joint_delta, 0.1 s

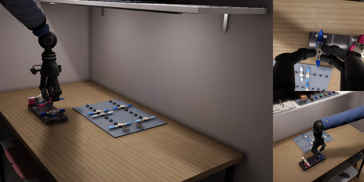R joints -6 128 1 119 -68 28 72, 537 -595 93, -4 -5 -100, 58 81 -6, 10, tips 0 -17 159, 15 15 160, -15 15 160. Torso joints 416. Base. Camera -592 -1293 534, 92 26 -29, 28 -96 3

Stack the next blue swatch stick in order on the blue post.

R497498500501502497501490t500503498i500498499m500498499 B500500500
